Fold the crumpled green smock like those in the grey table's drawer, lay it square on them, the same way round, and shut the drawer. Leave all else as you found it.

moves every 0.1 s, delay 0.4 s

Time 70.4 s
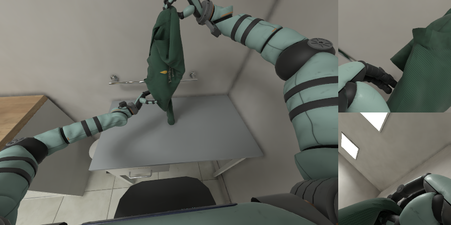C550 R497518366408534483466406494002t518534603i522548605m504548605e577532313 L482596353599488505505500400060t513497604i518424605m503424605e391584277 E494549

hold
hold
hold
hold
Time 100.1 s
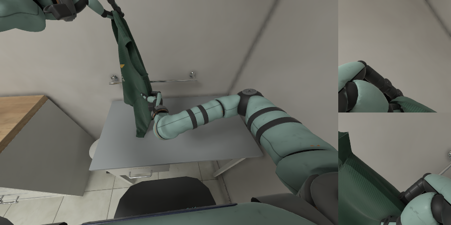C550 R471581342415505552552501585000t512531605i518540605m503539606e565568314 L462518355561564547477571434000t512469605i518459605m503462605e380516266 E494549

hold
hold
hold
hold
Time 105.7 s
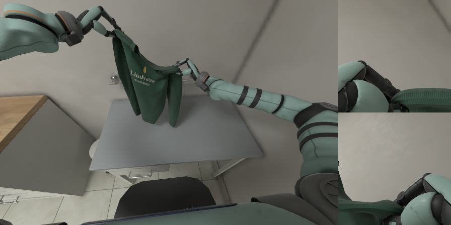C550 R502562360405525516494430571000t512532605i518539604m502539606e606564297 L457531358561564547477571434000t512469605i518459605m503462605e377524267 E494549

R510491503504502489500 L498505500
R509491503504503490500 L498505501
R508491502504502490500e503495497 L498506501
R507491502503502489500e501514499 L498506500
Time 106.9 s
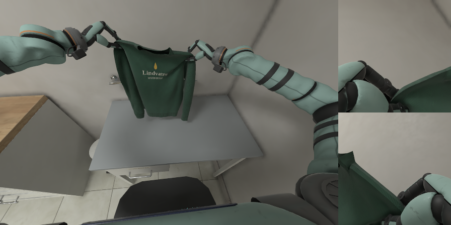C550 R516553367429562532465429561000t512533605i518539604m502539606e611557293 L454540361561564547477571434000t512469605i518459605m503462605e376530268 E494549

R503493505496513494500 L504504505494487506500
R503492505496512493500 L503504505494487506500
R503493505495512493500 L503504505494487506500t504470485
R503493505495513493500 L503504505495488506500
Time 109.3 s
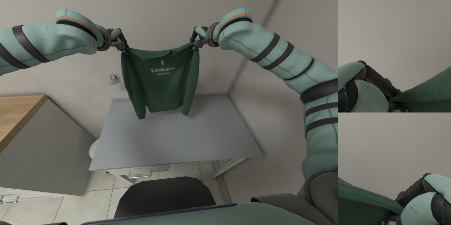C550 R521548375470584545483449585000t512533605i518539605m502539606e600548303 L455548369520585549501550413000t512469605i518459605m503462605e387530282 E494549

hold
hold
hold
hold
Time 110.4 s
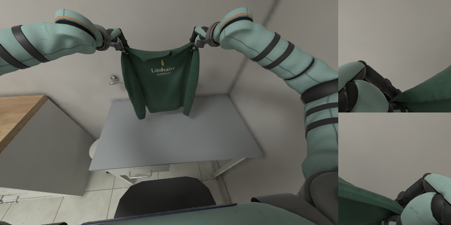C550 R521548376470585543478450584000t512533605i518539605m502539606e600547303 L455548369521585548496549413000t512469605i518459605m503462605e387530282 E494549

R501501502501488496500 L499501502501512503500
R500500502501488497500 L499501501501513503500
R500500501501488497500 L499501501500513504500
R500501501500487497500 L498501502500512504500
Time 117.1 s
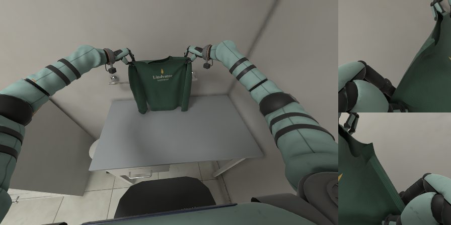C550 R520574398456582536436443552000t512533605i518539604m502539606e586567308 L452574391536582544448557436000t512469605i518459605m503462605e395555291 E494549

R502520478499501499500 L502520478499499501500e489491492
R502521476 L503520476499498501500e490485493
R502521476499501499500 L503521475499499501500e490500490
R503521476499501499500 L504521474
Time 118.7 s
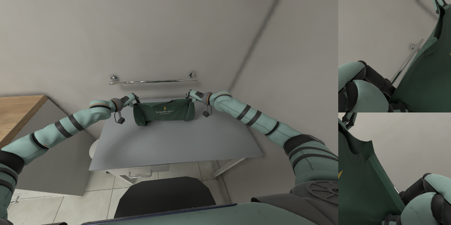C550 R523614362462585535437448558000t512533605i518539605m502539606e607588283 L456614356530585543450553431000t512468605i518459605m503462605e382583268 E494549

R502521477499501499500 L502521477499499501500
R502519478499501498500 L502519479499499501500
R502516480499501498500 L502517481499498501500
R502516482499502499500 L502516481498498501500
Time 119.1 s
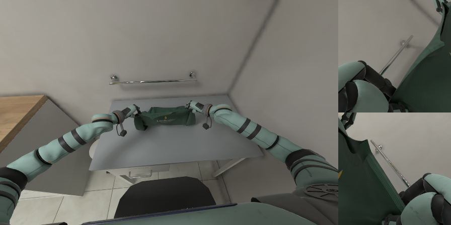C550 R524624352464586535438450560000t512533605i518539605m502539606e608596274 L457624346529586542451551429000t512468605i518459605m503462605e383593259 E494549

R502516482499502499500 L502516481498499501500
R502516481499501499500 L502516481499499501500
R502516480499501499500 L502516481499498501500
R502516480498502498500 L502516481498498501500
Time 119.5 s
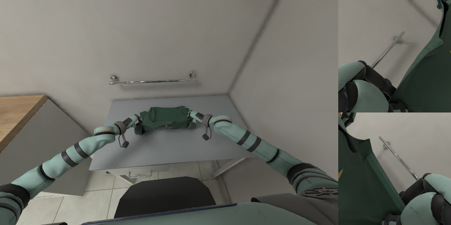C550 R525633344466588534438452562000t512533605i518539605m502539606e607602265 L458633337527587541452549427000t512468605i518459605m503462605e385601250 E494549

R502516481 L502516481
R502516482499502499500 L502516481499499501500
R502516481499502499500 L502516481499498501500
R502516481499501499500 L502516481499498501500
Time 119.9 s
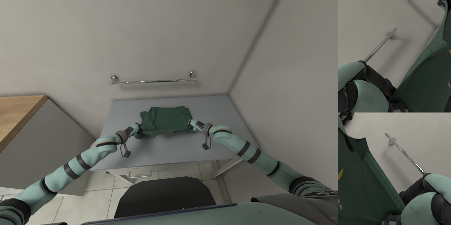C550 R526641335468589534439454564000t512533605i518539605m502539606e606607256 L459641329524588540454547425000t512468605i518459605m503462605e387606241 E494549

R502516481499501498500 L502516481498498501500
R502516481498502498500 L502515482
R501514482 L502514483499499501500
R501508489 L501508489499499501500
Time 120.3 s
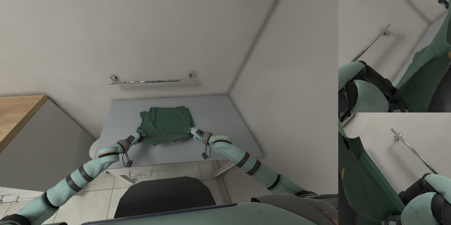C550 R527649327471590533440456567000t512533605i518539605m502539606e604611247 L459649321522589539455545423000t512468605i518459605m503462605e391611233 E494549

hold
hold
R500499500
L499499500
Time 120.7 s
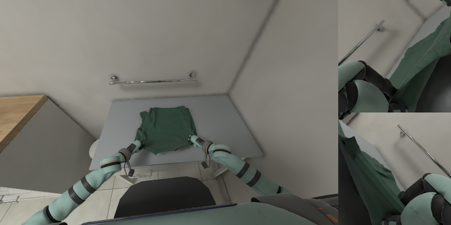C550 R528656320473591532440458569000t512533605i518539605m502539606e602613238 L460656314520591537456542421000t512468605i518459605m503462605e394614224 E494549

R500498499500501500500
hold
hold
hold
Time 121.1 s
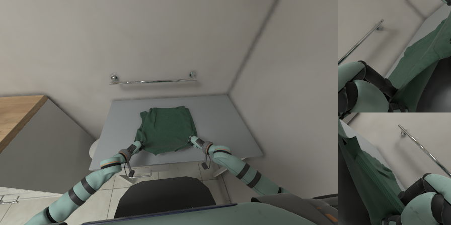C550 R528656320473591532440458569000t512533605i518539605m502539606e602613237 L460656313520591537456542421000t512468605i518459605m503462605e395614223 E494549

R500499500 L500499500
hold
hold
hold
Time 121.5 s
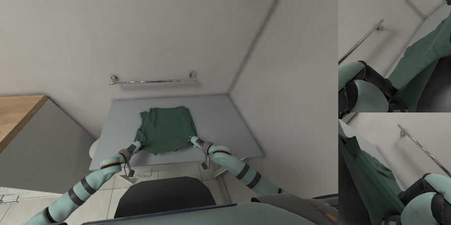C550 R528656320473591532441458569000t512533605i518539605m502539606e602613237 L460656314520591537456542421000t512468605i518459605m503462605e395614223 E494549

hold
hold
hold
hold
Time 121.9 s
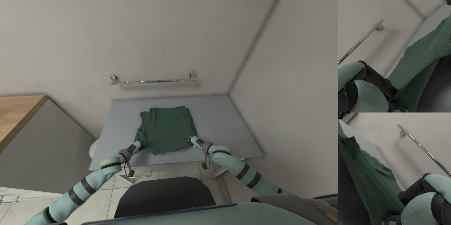C550 R528656320473591532441458569000t512533605i518539605m502539606e602613237 L460656314520591537456542421000t512468605i518459605m503462605e395614223 E494549

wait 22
R500499495499500499500 L500499494499500500500
R501500489 L501500488498500501500
R501501487499500499500 L501501486
R501501486498500498500 L501501486499500501500
R501501487 L501501486498500501500
R500501487498500499500 L501501487497500501500
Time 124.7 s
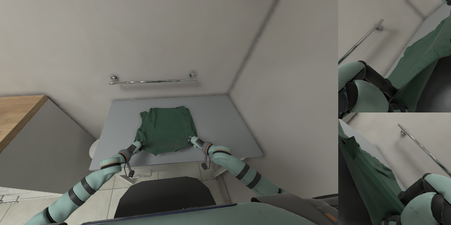C550 R528656319474591531441459569000t512533605i518539605m502539606e602613236 L460657312520591536456542420000t512468605i518459605m503462605e395614223 E494549

R500501488498500499500 L501501487
R501501488498500499500 L501501487498500501500e497497494
R501501487498500499500 L501501487498501501500e497497495
R501501488499500498500 L501501488498501501500e499498493
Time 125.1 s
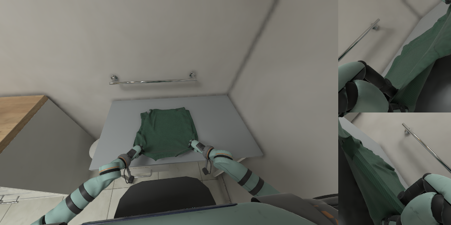C550 R528657313475592529440462570000t512533605i518539605m502539606e602613232 L461658307518592534455539419000t512468605i518459605m503462605e395614218 E494549

R500500493 L500500493e500499495
Le499499499
hold
hold
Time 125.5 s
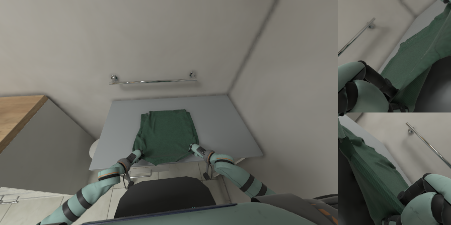C550 R529658307477594527440465571000t512533605i518540605m502539606e602612227 L461659301517593531454536418000t512468605i518459605m503462605e394613215 E494549

L500499500
hold
R500499500 L500499500
hold
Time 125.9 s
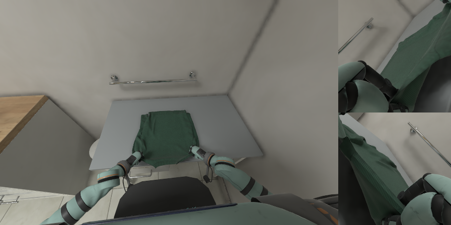C550 R529659306478594527439466571000t512533605i518539605m502539606e601612225 L461659299517594530454534418000t512468605i518459605m503462605e394613214 E494549

R500499501
hold
R501499500
hold
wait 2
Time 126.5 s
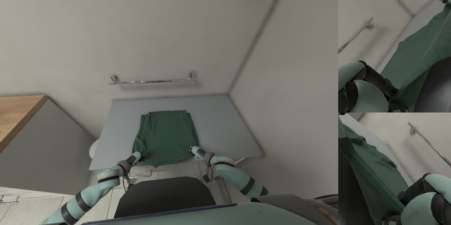C550 R529659306478594526439466571000t512533605i518539605m502539606e601613226 L461659299517594530454534418000t512468605i518459605m503462605e394613214 E494549

hold
hold
hold
hold
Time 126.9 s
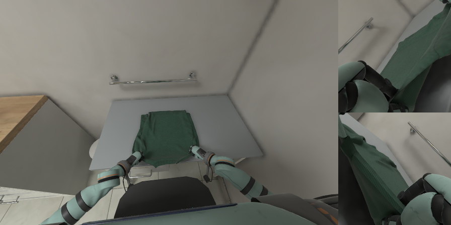C550 R529659306478594526439466571000t512533605i518540605m502539606e602612226 L461659299517594530454534418000t512468605i518459605m503462605e394613214 E494549

R502503501 L502503501
R505508502500500501500 L505508502501500500500
R507510502 L506509503
R507509502501499501500 L506508503501500499500
R507509503 L505508502
R507509503 L505509502
R507509502501500501500 L506509503501500500500
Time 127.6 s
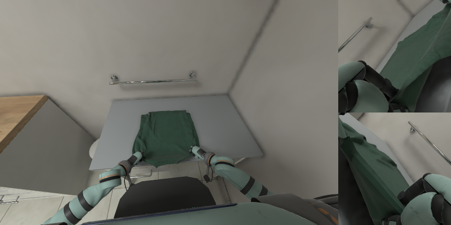C550 R530661307477594526439465571000t512533605i518539605m502539606e602612226 L463661300517594531454535418000t512468605i518459605m503462605e396614214 E494549

R506508502 L505508502
R504504501 L503505501
hold
hold
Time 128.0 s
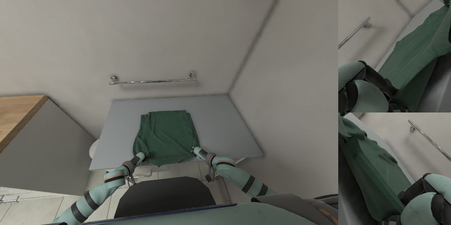C550 R533666308476593527439464571000t512533605i518539605m502539606e604611228 L465665301518593531454536419000t512468605i518459605m503462605e400616214 E494549

R500499500
hold
hold
L499498500
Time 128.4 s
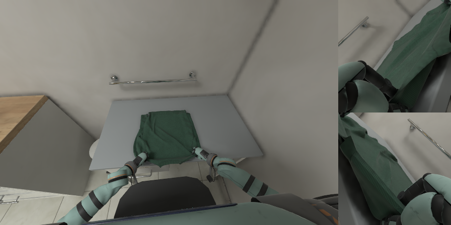C550 R534668308475593528439463570000t512533605i518539605m502539606e605610229 L467668302518593532454537419000t512468605i518459605m503462605e402618215 E494549

L499498501
L499499501
hold
hold
L499499500501500499500
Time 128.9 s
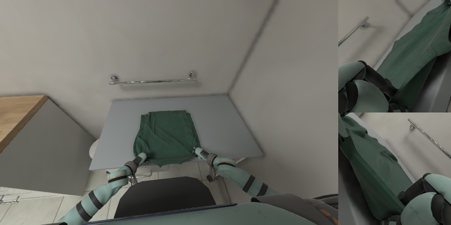C550 R534668308475593528439463570000t512533605i518539605m502539606e605610229 L466668302518593532454537419000t512468605i518459605m503462605e402618215 E494549

Rt504524488i497486492m502493495 L500499499t503475488i498516492m501505496
R499499501t502507496i499502499m500506499 Lt502492496i499500499m500492500
Rt501488500i500518501m501520500 L500499499t501511500i500483501m500477502
Rt501482500i500520501m500522501 Lt500517500i500479500m500478500
Rt501479501i499518500m501518500 Lt500520500i500479499m501483499
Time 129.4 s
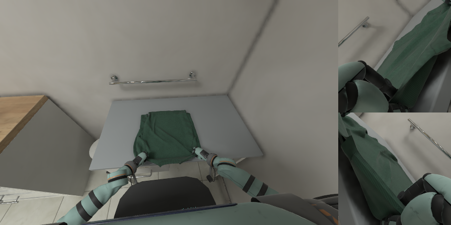C550 R534668308475593528439463570000t512533605i518539605m502539606e605610229 L466668302518593533455538419000t512468605i518459605m503462605e402618215 E494549

Rt500488500i499512499 Lt500511500i500489499m501492499
Rt500495500i499505499 Li500497500m500497500
R500499499i500502500 L499499499
R501497497 L499497497
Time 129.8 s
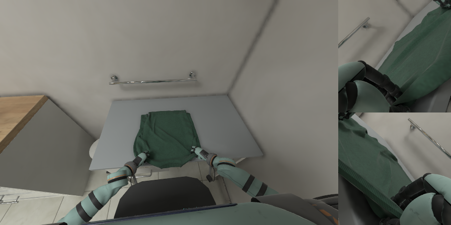C550 R534668308475593528439463570015t513526604i518553606m502554606e605610230 L466668301519593533455538419016t513474604i518447606m503444606e402618214 E494549

R503496496 L498496495t500503501
R503495495i500499500 L498495494t500501500
R503494494 L498494495t500499500
R503494495t500501500 L497494495
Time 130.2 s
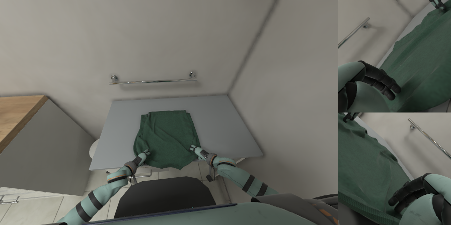C550 R534668308475593528439463570034t513516604i517564605m503563605e605610229 L466668301519593533455538419034t513484604i518437605m503437605e402618214 E494549

R503494495 L497494494
R503491495 L497492494
R504489495 L496489495
R505488496 L496488495
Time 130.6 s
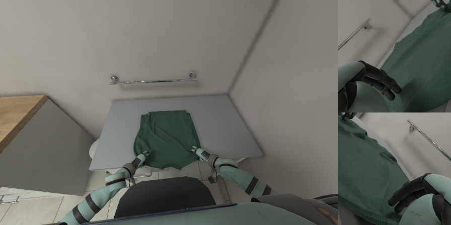C550 R536666306475593528439463570036t513515604i518563605m503563605e606609227 L466666299519593533455538419036t513486604i518437606m503437605e401617212 E494549

R505488496 L496488494
R505488495 L495488494
R505488495 L496488495
R505488496 L496488495
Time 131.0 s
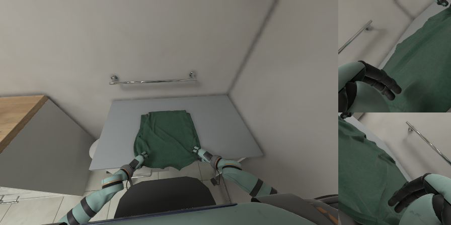C550 R537663304475593528439463570035t513516604i518563605m503563605e608606225 L464663296518593533455538419035t513485604i518437606m503437605e399615209 E494549

R506488498 L494488496500499500500
R512486505500503500500 L487486502500497500500
R518483513499505500500 L480483509499495500500
R520482516499505499500 L477483512499494500500
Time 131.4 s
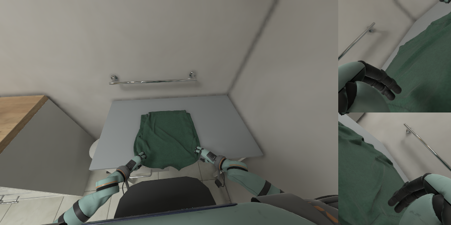C550 R540658302475593528439463570035t513516604i518563605m503563605e611603223 L462658294519593533455538419035t513485604i518437606m503437605e396612207 E494549

R520483517499506499500 L476483512499494500500
R520482517500506499500 L476482512499495501500
R520482516500506499500 L476482512499495501500
R520483516499506499500 L477483511499494500500e486489506
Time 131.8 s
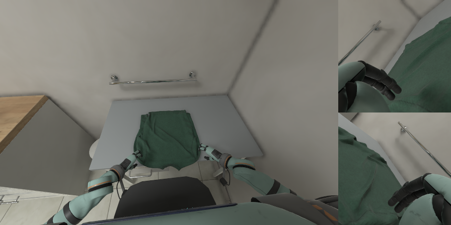C550 R545652304476593528442463573035t513516604i518563605m503563605e615599223 L457652295517593533458537417035t513485604i518437606m503437605e392609206 E494549

R519483515499505499500 L479484510500494500500
R511489509500503500500 L487489507
R503496503 L495496503500499501500
hold
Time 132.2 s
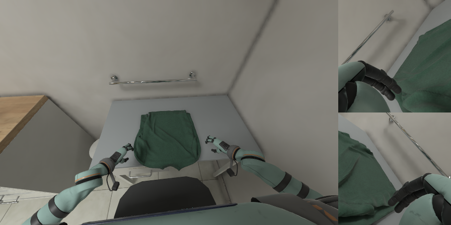C550 R554644311480594529448465578035t513516604i518563605m503563605e619594224 L446644300514593533465536413035t513485604i518437606m503437605e386605208 E494549

hold
hold
hold
B500500504
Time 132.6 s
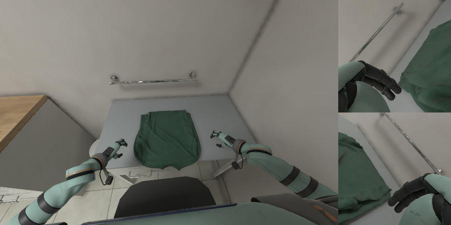C550 R560640315482594529452466581035t513516604i518563605m503563605e621591226 L440640303512594533470535411035t513485604i518437606m503437605e383602209 E494549

B500499517
B500498535
B500497550
B500496558
B500496561
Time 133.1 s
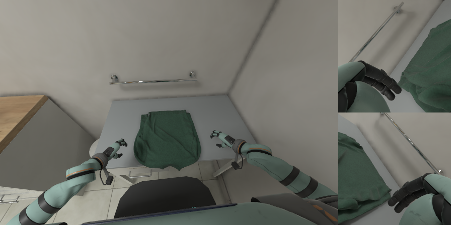C550 R560640315482594529452466581035t513516604i518563605m503563605e621591226 L440640303511594533470535411035t513485604i518437606m503437605e383602209 E494549

B500497558
B501497549
B501498534
B500499516
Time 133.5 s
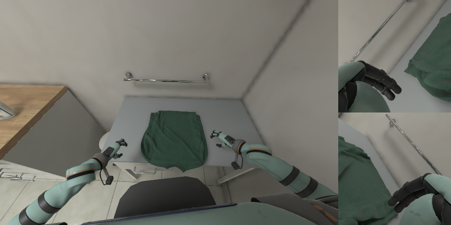C550 R560640315482594529452466581035t513516604i518563605m503563605e621591226 L440640303511594533470535411035t513485604i518437606m503437605e383602209 E494549

hold
hold
B500500500
R500498500 L500498500
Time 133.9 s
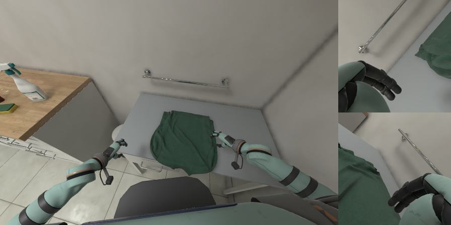C550 R560640315482594529452466581035t513516604i518563605m503563605e621591226 L440640303511594533470535411035t513485604i518437606m503437605e383602209 E494549

Re502503500 Le497504501
Re504506501 Le495508502
Re505508502 Le494511503
Re505507502 Le494510504
